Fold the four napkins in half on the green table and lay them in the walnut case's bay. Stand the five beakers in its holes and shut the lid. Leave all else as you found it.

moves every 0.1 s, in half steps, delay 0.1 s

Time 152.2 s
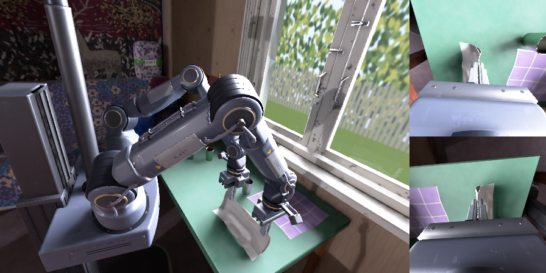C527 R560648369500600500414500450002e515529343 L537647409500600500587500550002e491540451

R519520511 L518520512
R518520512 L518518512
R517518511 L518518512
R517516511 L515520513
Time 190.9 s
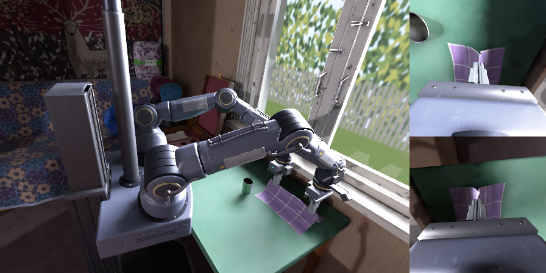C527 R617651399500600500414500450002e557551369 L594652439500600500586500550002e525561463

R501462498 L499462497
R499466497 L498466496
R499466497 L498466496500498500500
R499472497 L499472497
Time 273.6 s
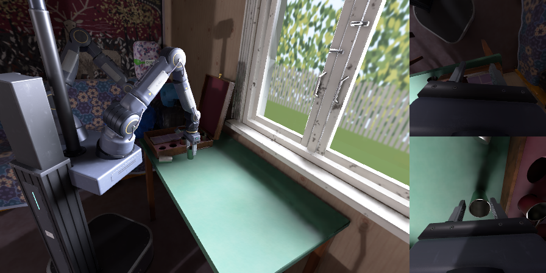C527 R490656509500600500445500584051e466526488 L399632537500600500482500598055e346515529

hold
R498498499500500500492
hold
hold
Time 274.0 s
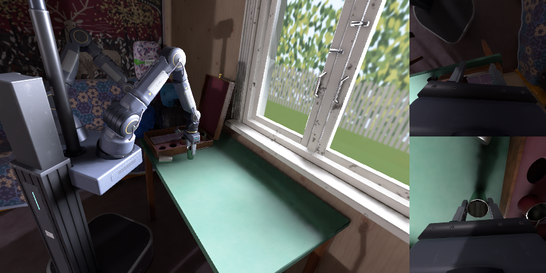C527 R490656509500600500445500584045e466525488 L399632537500600500482500598055e346515529

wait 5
R498494499
R498488499
R497480498
R496472499
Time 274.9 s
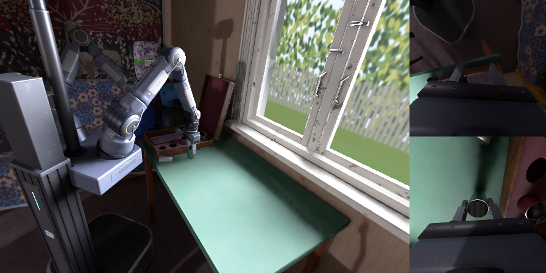C527 R490655509500600500445500584045e466525487 L399632537500600500482500598055e346515529

R497464501
R497462501
R496460499
R494460501
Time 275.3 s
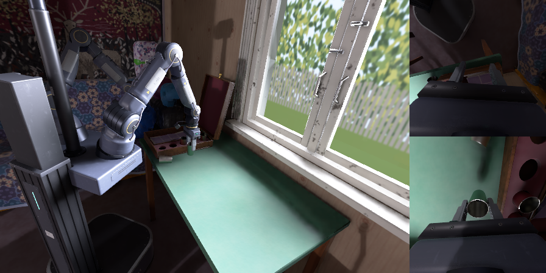C527 R489648509500600500445500584045e463521484 L399632537500600500482500598055e346515529

R494462501
R496466499
R496470499
R493476503
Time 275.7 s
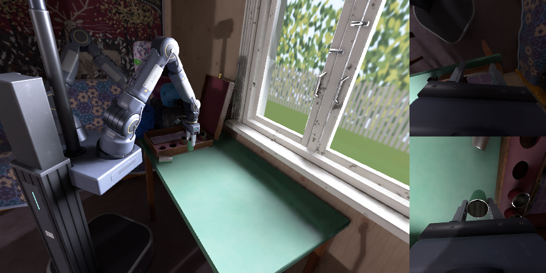C527 R489641509500600500445500584045e459516480 L399632537500600500482500598055e346515529

R488482504
R483484508
R478486511
R470488519
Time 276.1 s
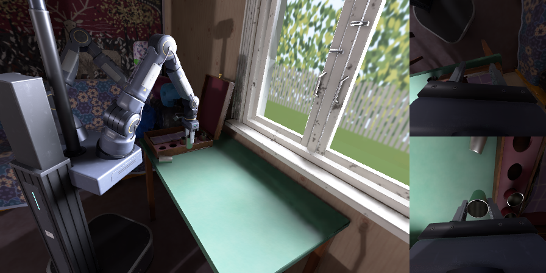C527 R486638511500600500445500584045e457514479 L399632537500600500482500598055e346515529

R465490522
R461492525
R460492523
R460494523
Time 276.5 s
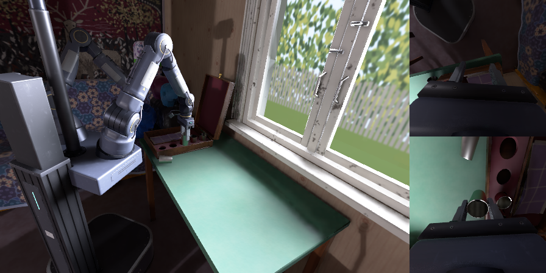C527 R479636515500600500445500584045e453512480 L399632537500600500482500598055e346515529

R459496525
R458500527
R455502527
R455502527
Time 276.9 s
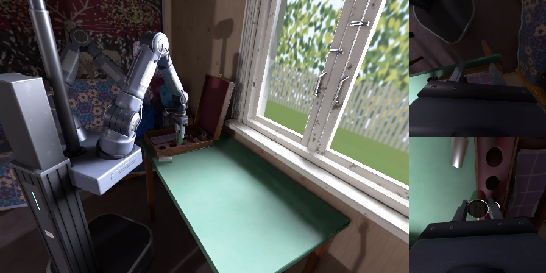C527 R471636521500600500445500584045e448512483 L399632537500600500482500598055e346515529

R460504523
R468504519
R479506513
R487508508
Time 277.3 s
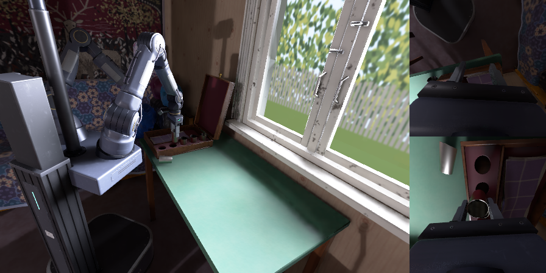C527 R464637525500600500445500584045e444513487 L399632537500600500482500598055e346515529

R491510503
R492510502
R492512502
R493512503
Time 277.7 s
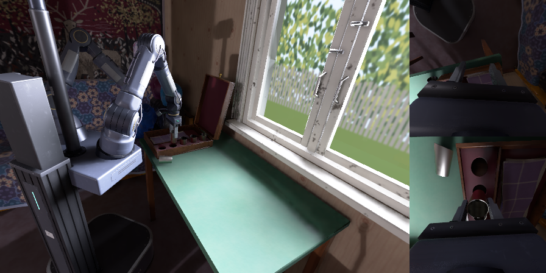C527 R462640526500600500445500584045e443514489 L399632537500600500482500598055e346515529

R496512502
R496510502
R496506499
R496502499
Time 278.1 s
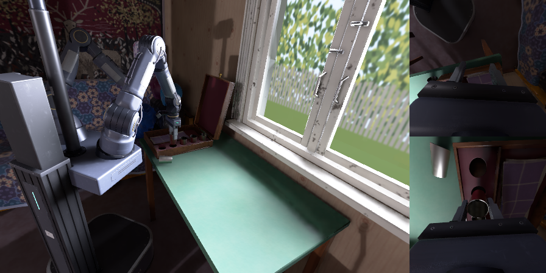C527 R461643527500600500445500584045e443516492 L399632537500600500482500598055e346515529

R498500499
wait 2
R498498499
hold
R498500499
R498502499
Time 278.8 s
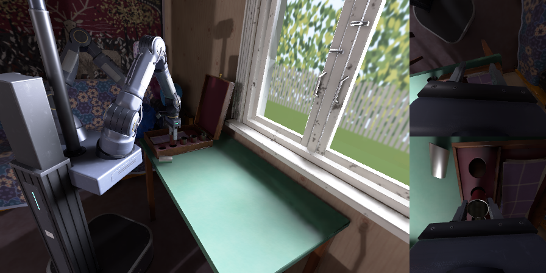C527 R461643527500600500445500584045e443516492 L399632537500600500482500598055e346515529

R499506497
R499508497
R499512497
R498514499
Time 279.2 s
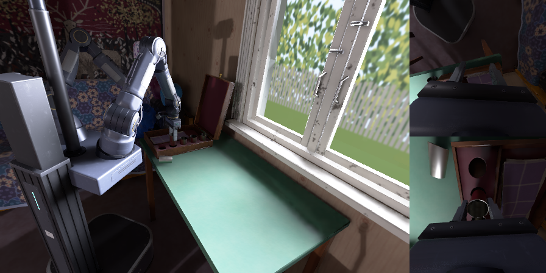C527 R461645527500600500445500584045e444517493 L399632537500600500482500598055e346515529

R498514499
R498514499
R499516497
R499516497
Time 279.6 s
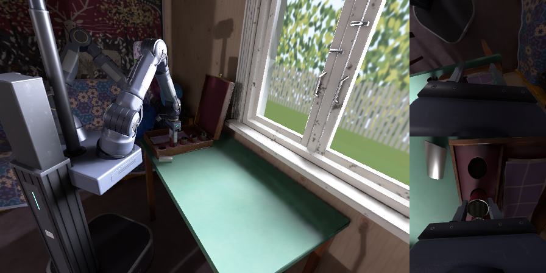C527 R461648527500600500445500584045e445519496 L399632537500600500482500598055e346515529

R498512499
R498510499
R498510499
R498510499
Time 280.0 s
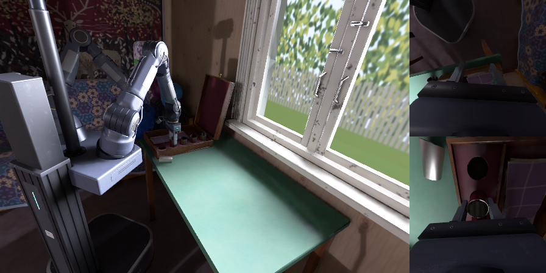C527 R461651527500600500445500584045e446521498 L399632537500600500482500598055e346515529

R500508500
R501506498
R499506497
R497506498
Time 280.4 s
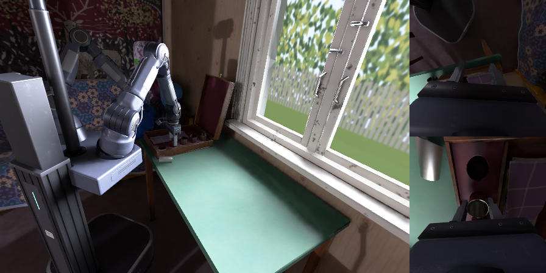C527 R461653527500600500445500584045e446523499 L399632537500600500482500598055e346515529

R498504499
R498504499
hold
hold
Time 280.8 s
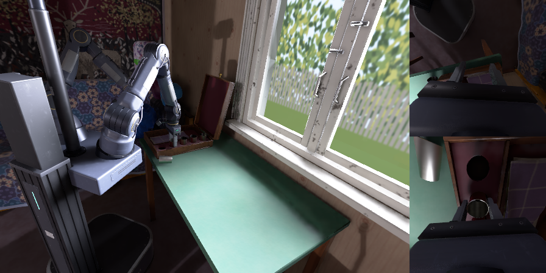C527 R461654527500600500445500584045e446523500 L399632537500600500482500598055e346515529

R498502499500500500512
R498500499
hold
hold
R498496499
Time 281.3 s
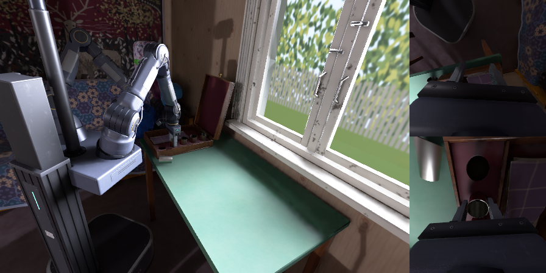C527 R461654527501600500445501584045e446523500 L399632537500600500482500598055e346515529

R499490497
R499482497
R499478497
R501472498
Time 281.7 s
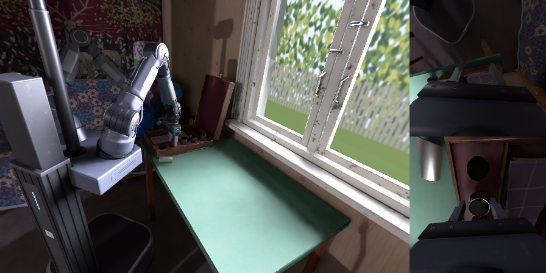C527 R461653527500600500445500584057e446522499 L399632537500600500482500598055e346515529

R501468498
R499468497
R499470497
R501472496
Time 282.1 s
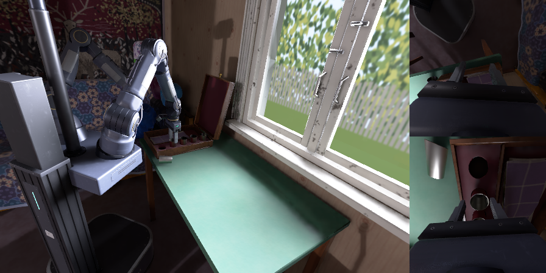C527 R461647527500600500445500584057e445518495 L399632537500600500482500598055e346515529

R502476497
R507480493
R513482487500500500503
R524484480
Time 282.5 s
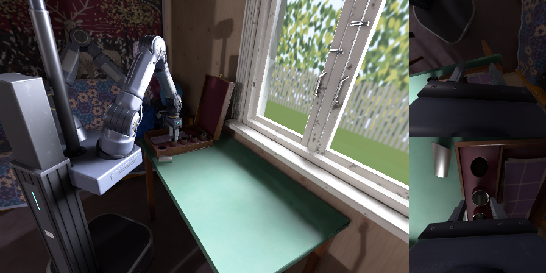C527 R462642526500600500445500584057e444515491 L399632537500600500482500598055e346515529

R534486472500500500504
R544488467
R549488463
R553488461
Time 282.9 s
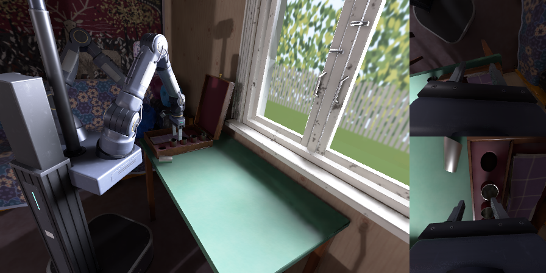C527 R469639521500600500445500584061e448514486 L399632537500600500482500598055e346515529

R557488459
R559488456500500500503
R557490456
R554490460
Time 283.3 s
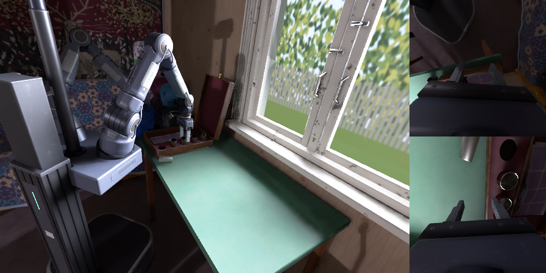C527 R482637512500600500445500584064e455513478 L399632537500600500482500598055e346515529

R549490463
R548490465
R548490465
R548490465
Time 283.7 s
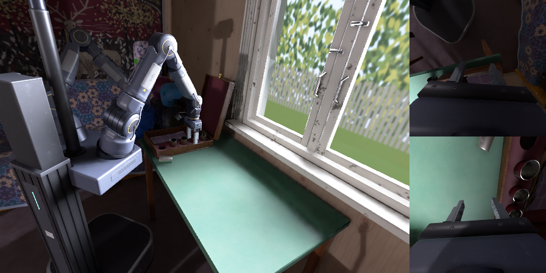C527 R492635506500600500445500584064e459513474 L399632537500600500482500598055e346515529

R549490463
R552490463
R551492465
R547492467
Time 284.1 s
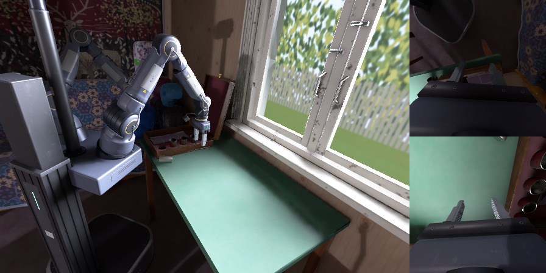C527 R503634498500600500445500584064e463514470 L399632537500600500482500598055e346515529

R544492467
R538492473
R533494477
R521496483
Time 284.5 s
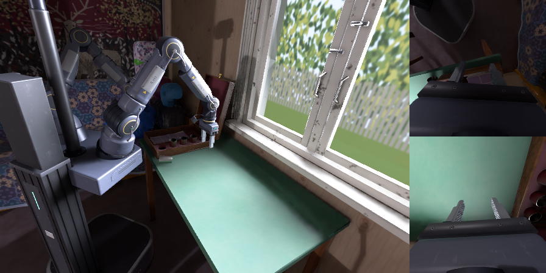C527 R513632492500600500445500584064e467515467 L399632537500600500482500598055e346515529

R513496487
hold
hold
hold
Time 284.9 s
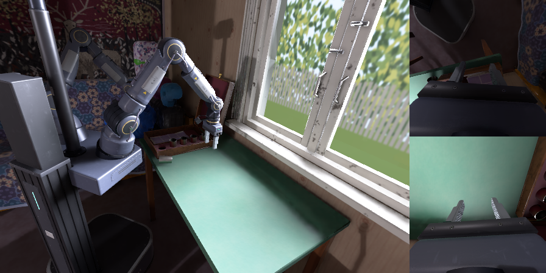C527 R517632489500600500445500584064e468516466 L399632537500600500482500598055e346515529

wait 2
B495500500
B483500500
B469500500
R496494492 B462500500
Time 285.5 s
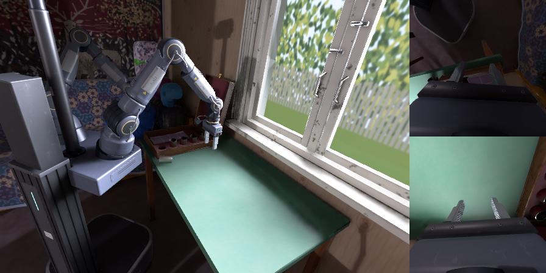C527 R516632488500600500445500584064e467516464 L398632535500600500482500598055e345515527

B466500500
B480500500
hold
hold
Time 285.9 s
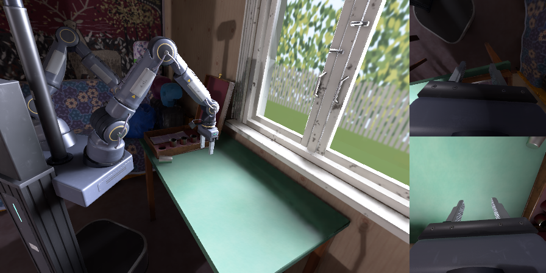C527 R510631474500600500445500584064e462516452 L393631521500600501482499598055e341515515

hold
hold
hold
hold
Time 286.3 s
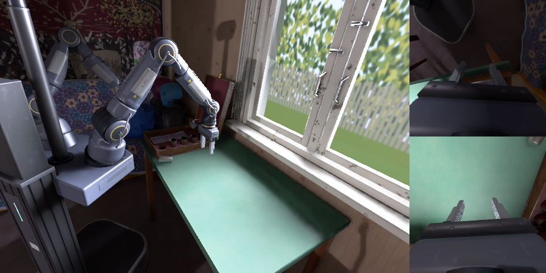C527 R511632476500600500445500584064e463516452 L394632523500600500482500598055e341515515

hold
L502500497
L509500494499500497500
L520500489502500494500
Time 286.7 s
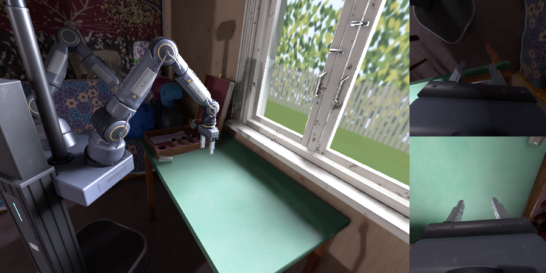C527 R511632475500600500445500584064e463516452 L394632523500600500482500598055e341515515

L526500486503500492500
L534502482501500491500
L544504479501500488500
L550504476502500487500
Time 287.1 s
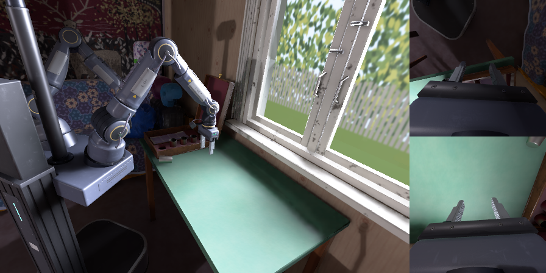C527 R511632475500600500445500584064e463516452 L399632520505600501482500598055e344516514

L554504474503502485500
L556506471503502485500
L556506471501500484500
L558506472502500482500
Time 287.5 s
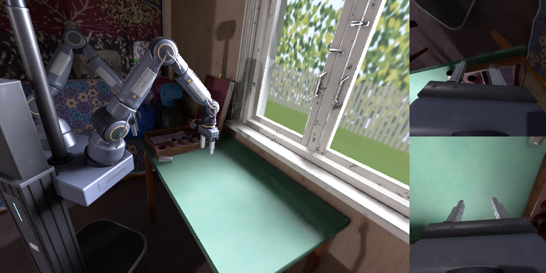C527 R511632475500600500445500584064e463516452 L411633515514599503483500598055e350517512

L558506472502500482500
L556506471501500484500
L554508471503500485500
L549508475503502485500
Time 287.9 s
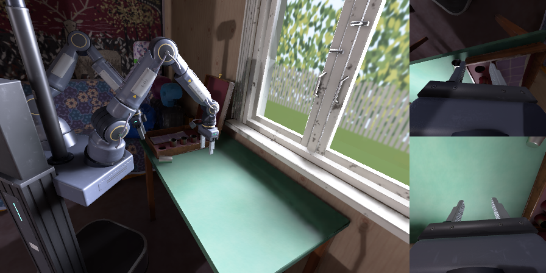C527 R511632475500600500445500584064e462516452 L425635509527596504482501598055e360519507

L541508475503502485500
L537510477502500487500
L535512478502500487500
L535514478502500487500
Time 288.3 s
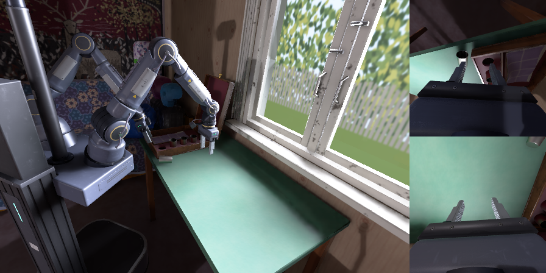C527 R511632475500600500445500584064e462516452 L434638504536593506483500599055e367520501

L535518478502500487500
L535522478502500487500
L535524478503500485500
L530524477503500485500
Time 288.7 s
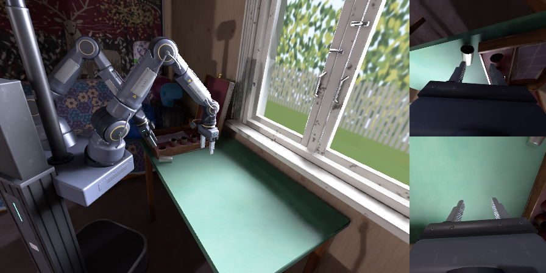C527 R511632475500600500445500584064e462516452 L441641501543590507483500599055e374522494

L529522479502500487500
L528522480502500489500
L525522481502500489500
L521520483502498489500
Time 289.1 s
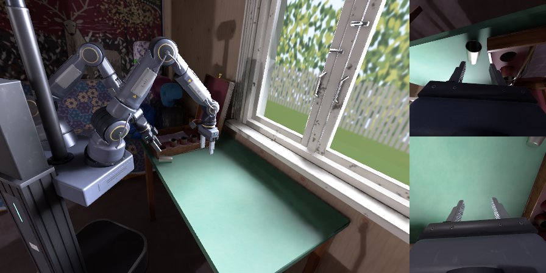C527 R511632475500600500445500584064e462516452 L448646497551586508483500599055e383527482

L516516487501498491500
L511512491502500494500
L506506495
L502502497
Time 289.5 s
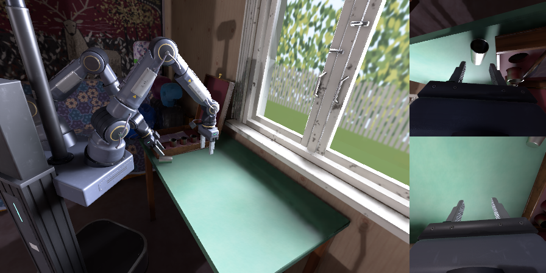C527 R511632475500600500445500584064e462516452 L452650494556582510483500598055e388531473

hold
hold
hold
L500504500501500498497
L503510499
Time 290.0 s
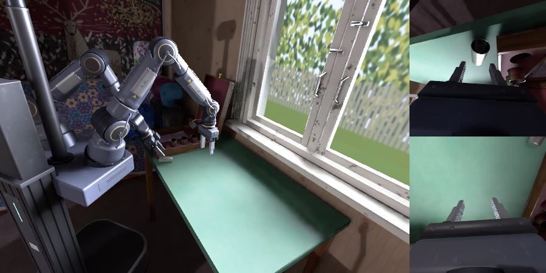C527 R511632475500600500445500584064e462516452 L452651494556582510483500599055e389532473

L507518500500502500500
L511524502
L509526504
L509522501
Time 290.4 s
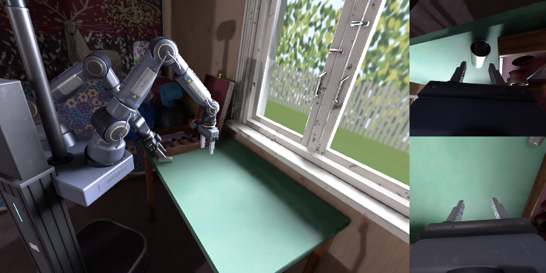C527 R511632475500600500445500584064e462516452 L454654494556582510484500599052e391535473

L509520501
L509518501
L507516500
L507514500
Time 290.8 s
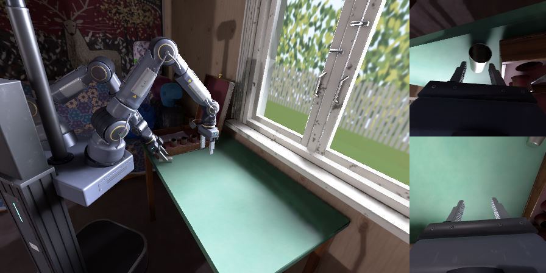C527 R511632475500600500445500584064e462516452 L456659494556582510484500599052e394540473

L507512500
L506510502
L504508501
hold
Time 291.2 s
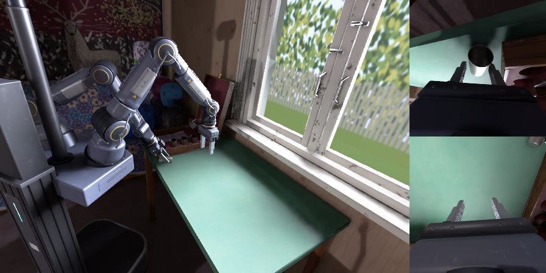C527 R511632475500600500445500584064e462516452 L458662495556582510484500599052e395543474

L498500499
L498498499498500499493
hold
hold
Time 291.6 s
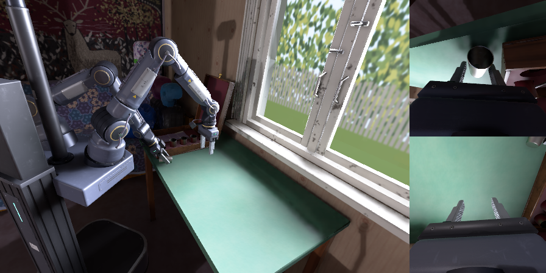C527 R511632475500600500445500584064e462516452 L459663495556582509484500599052e396544474

hold
hold
hold
hold
L498500499500500500493
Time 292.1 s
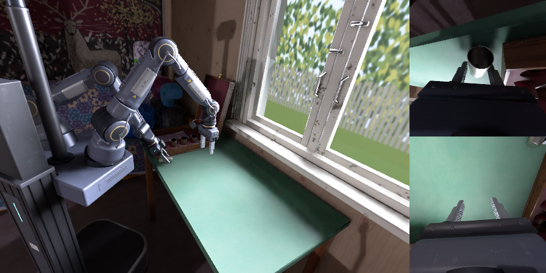C527 R511632475500600500445500584064e462516452 L459663495557582509484501599045e396543475

Le502504489
L498500499500502500493
hold
L498498499501500498493
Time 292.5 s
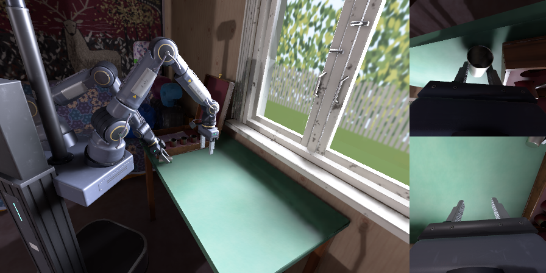C527 R511632475500600500445500584064e462516452 L459663495557582509484501599041e396544473

hold
hold
L497500501500500500500
hold
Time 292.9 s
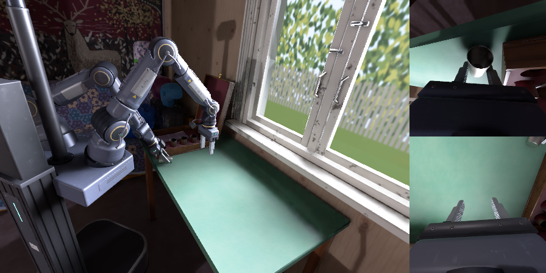C527 R511632475500600500445500584064e462516452 L459662495557582509484500599041e396544473

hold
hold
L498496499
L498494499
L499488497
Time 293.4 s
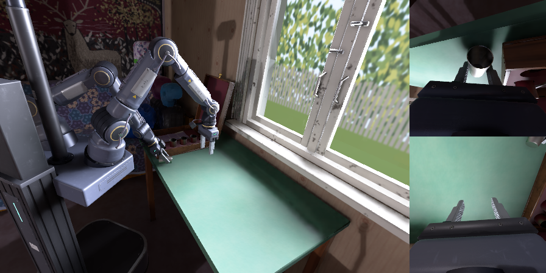C527 R511632475500600500445500584064e462516452 L459662495557582509484500599041e396544473

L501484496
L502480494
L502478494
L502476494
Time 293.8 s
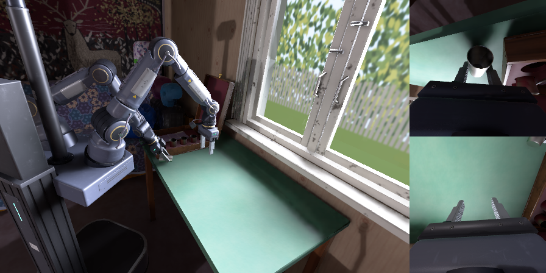C527 R511632475500600500445500584064e462516452 L459660494557582509484500599041e395542473

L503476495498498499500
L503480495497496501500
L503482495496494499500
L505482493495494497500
